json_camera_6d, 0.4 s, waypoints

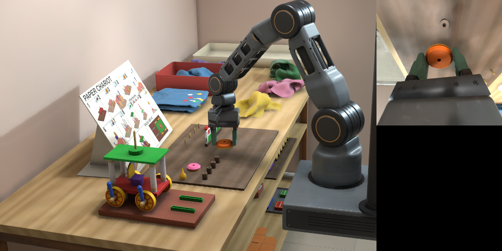R 117 49 2019, 4 97 22, -98 0 18, 55. Base. Camera 815, -5 -94 -35
{"arm": {"position": [0.117, 0.049, 2.019], "rotation": [-0.175, 0.224, -0.959, -0.984, -0.001, 0.180], "gripper": 0.055}, "base": [0.000, 0.000, 0.000]}

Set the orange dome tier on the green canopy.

{"arm": {"position": [-0.008, 0.027, 1.950], "rotation": [-0.176, 0.218, -0.960, -0.984, -0.005, 0.180], "gripper": 0.051}, "base": [0.000, 0.000, 0.000]}
